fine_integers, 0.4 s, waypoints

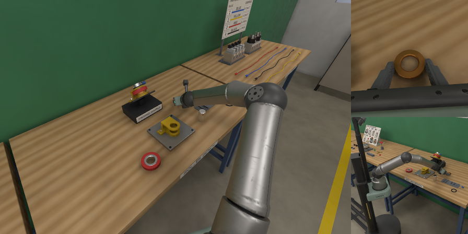R 771 -105 16, 80 3 -60, 4 -100 -1, 59. Base. Head -15 42. Camera 13 128 593, 72 -20 -67, -26 -96 0
77058,-10480,1556,-27920,-457,-13949,5931,0,0,0,-2665,7316

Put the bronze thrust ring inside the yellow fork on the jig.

76970,-10516,4685,-27933,-462,-13960,4939,-7,22,1,-2672,7316
